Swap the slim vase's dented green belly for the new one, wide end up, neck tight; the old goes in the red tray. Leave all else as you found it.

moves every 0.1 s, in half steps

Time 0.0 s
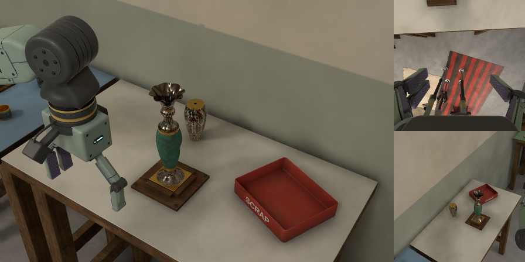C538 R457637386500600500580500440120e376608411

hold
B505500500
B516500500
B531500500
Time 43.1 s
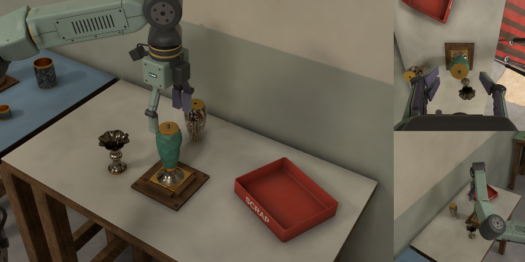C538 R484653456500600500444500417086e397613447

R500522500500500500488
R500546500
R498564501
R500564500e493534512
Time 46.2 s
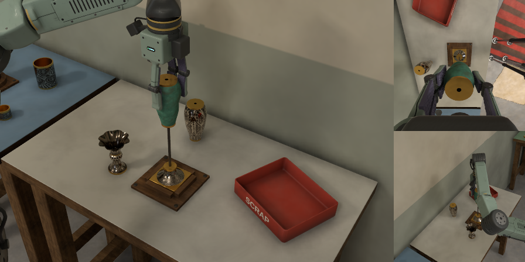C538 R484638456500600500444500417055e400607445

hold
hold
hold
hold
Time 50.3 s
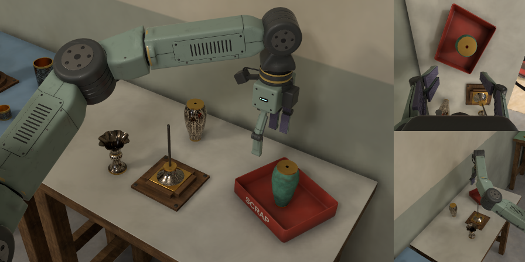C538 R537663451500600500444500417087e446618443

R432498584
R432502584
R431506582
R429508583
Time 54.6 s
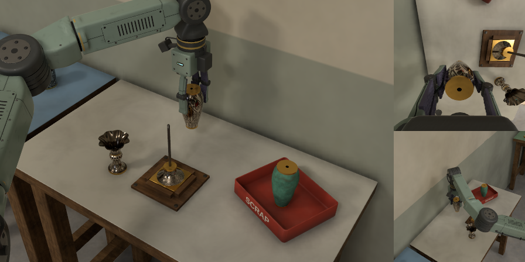C538 R495665490500600501444501417055e415621452

R479412433
R477414429
R476416427
R475420425e472462478
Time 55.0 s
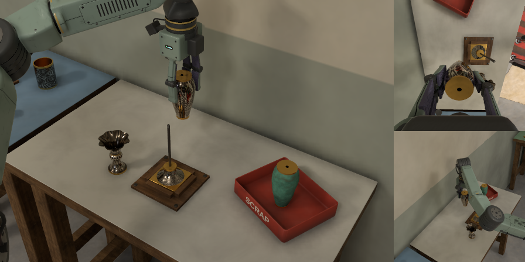C538 R490647475500600501444501417055e408610447

R475424421
R474436419e473480486
R474452424e476496496
R482484444e480506501
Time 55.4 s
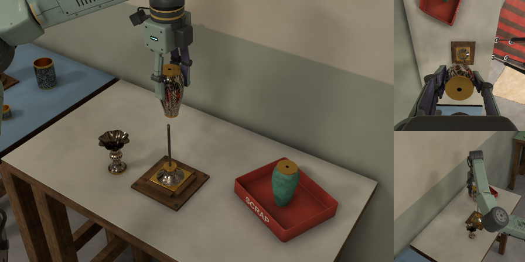C538 R485635459501600501444501417055e402606444

R490510469
R496516487
hold
hold
hold
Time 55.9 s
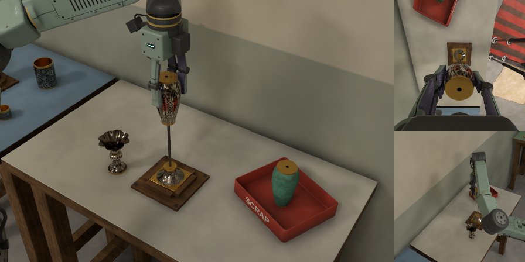C538 R484637456500600500444500417055e400607444

R500506500
R500512500
R498512501
R498510501
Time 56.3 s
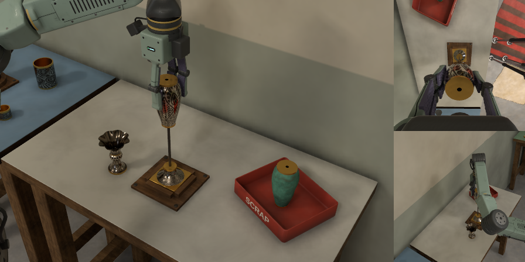C538 R484639456500600500444500417055e399607445

R500510500
R500510500
hold
hold
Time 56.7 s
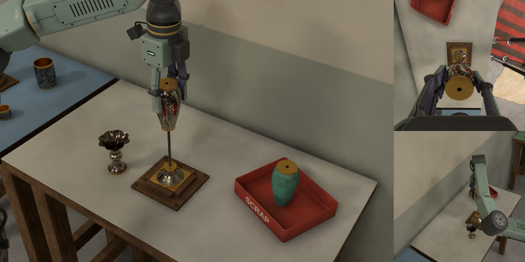C538 R484641456500600500444500417055e399608445

hold
hold
R500526500
R500552500
R500570500
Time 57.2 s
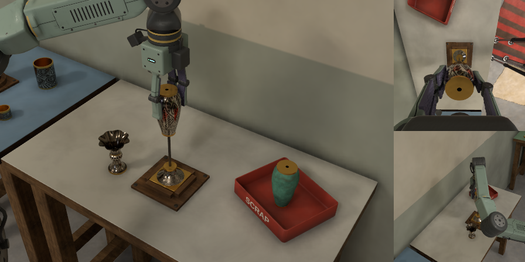C538 R484647456500600500444500417055e398610446

R500572500
R500574500
R500572500e490538516
R500560500
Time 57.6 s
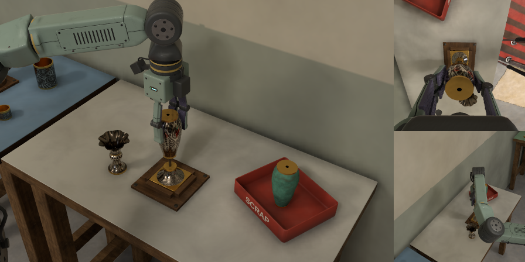C538 R484663456500600500444500417055e395617449

R500542500
R500522500
R500512500
hold
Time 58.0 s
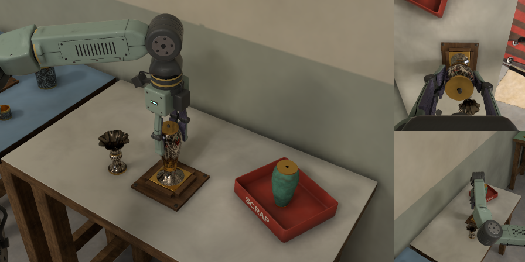C538 R484669456500600500444500417055e395620450

hold
hold
hold
R500502500500500500525
hold
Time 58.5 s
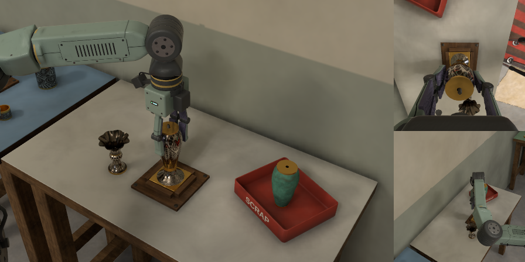C538 R484669456500600500444500417059e395620450

hold
hold
hold
hold
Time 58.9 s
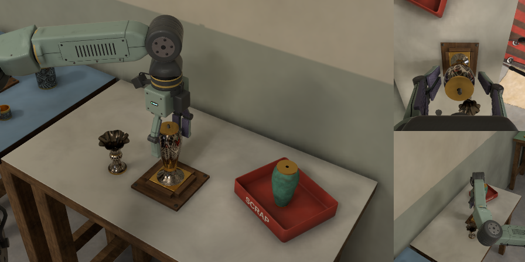C538 R484669456500600500444500417080e395620450

R500486500
R500462500
R497438499
R494422501
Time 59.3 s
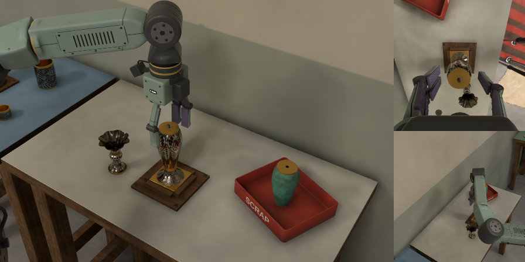C538 R484660456500600500444500417080e395617449

R478426509500500500515
R449448518
R424480527e441508488
R415508532
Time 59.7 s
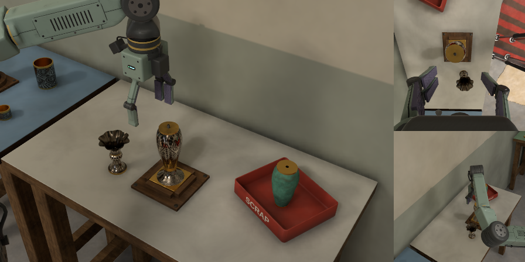C538 R472651460500600500444501417095e388614446

R415532532
R417546531
R426556527
R442564521
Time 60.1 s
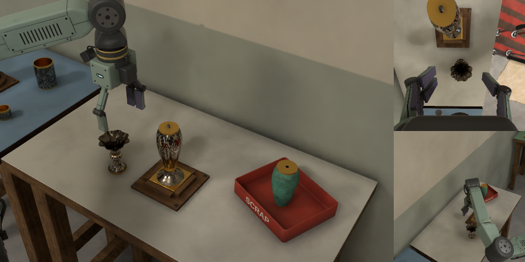C538 R455661467501600500444500417095e372621443

R458562514
R478548509
R493528503
R500512500
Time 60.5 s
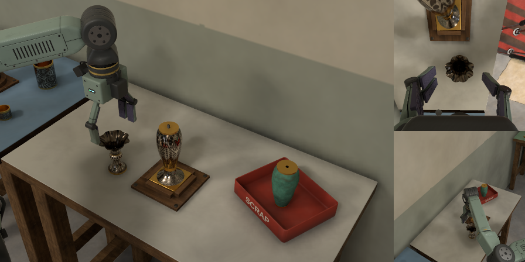C538 R451670468500600500444500417095e366627442

hold
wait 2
R500500500
R500516500500500500491
R500544500e495530507
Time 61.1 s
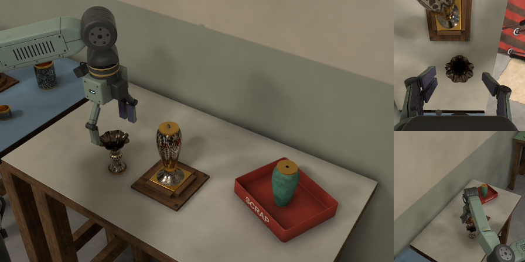C538 R451671468500600500444500417094e366627442

R500560500e495534507
R502554499500498500500e495524504
R502534499e497518504
R499514498e498508501
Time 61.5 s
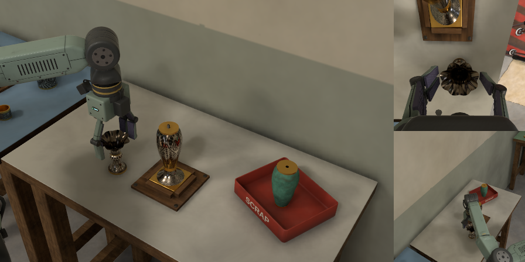C538 R451682468500600500445500416086e365633443

hold
hold
R500498500500500500460
R500500500500500500460
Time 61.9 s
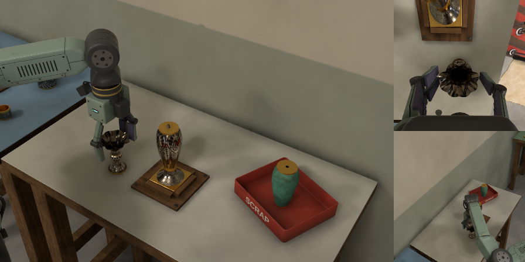C538 R451682468500600500445500416086e365633443

R500500500500500500460
R500500500500500500460
R500500500500500500460
R500500500500500500490
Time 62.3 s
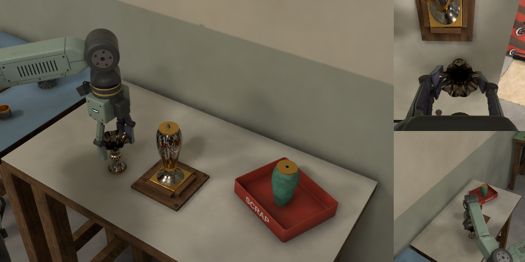C538 R451682468500600500445500416068e365633443

R500500500500500500490
R500500500500500500490
hold
hold
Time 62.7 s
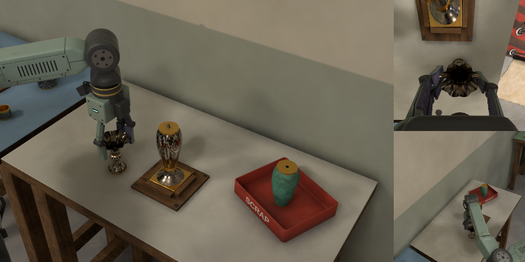C538 R451682468500600500445500416067e365633443

hold
hold
R500472500500498500500
R502442499
R508414498500494500500
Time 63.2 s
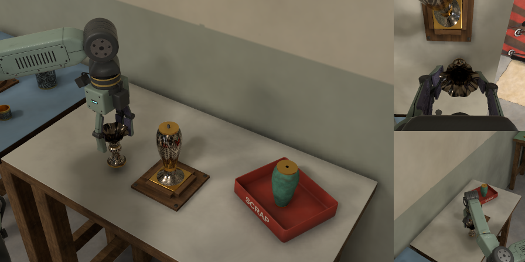C538 R451674468500600500446500416067e366630443

R513400496500492500500
R522394491500490500500
R532398489500490500500e542448500
R546404485500490500500
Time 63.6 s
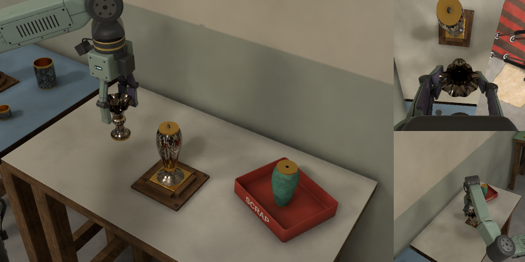C538 R457652466500600500453500412067e372618442

R557412479500490500500
R570424475500490500500
R579436471500492500500
R585458470500492500500
